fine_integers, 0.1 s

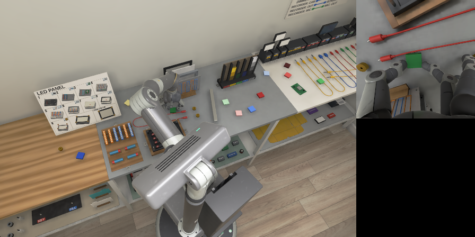R 594 -249 23, 0 0 -100, 69 73 0, 36, tips 0 -34 176, 30 115 165, 0 26 178, -30 115 165. Base. Camera -167 292 1334, 43 -33 -84, -61 -79 0
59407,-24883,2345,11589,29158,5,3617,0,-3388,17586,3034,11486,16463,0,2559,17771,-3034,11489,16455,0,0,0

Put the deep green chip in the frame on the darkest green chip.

59484,-24796,3032,11565,29137,155,2118,0,-2793,17486,3034,10686,16963,0,2008,17640,-3034,10689,16955,1,0,2
